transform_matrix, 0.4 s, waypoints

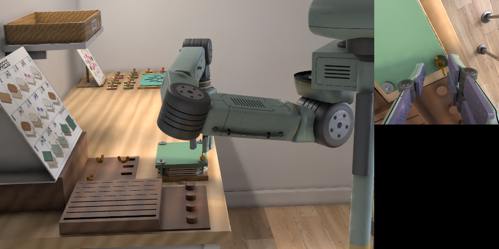R 565 -49 97, 0 -1 -100, -100 1 0, 31. Base. Camera -134 1379 587, 44 -86 -27, -89 -45 -3
matrix: -0.014 -1.000 0.001 0.565 -1.000 0.014 -0.006 -0.049 0.006 -0.001 -1.000 0.097; gripper: 0.031
base: 0.000 0.000 0.000

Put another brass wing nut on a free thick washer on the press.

matrix: 0.008 -1.000 0.012 0.720 -1.000 -0.008 0.006 -0.049 -0.006 -0.012 -1.000 0.104
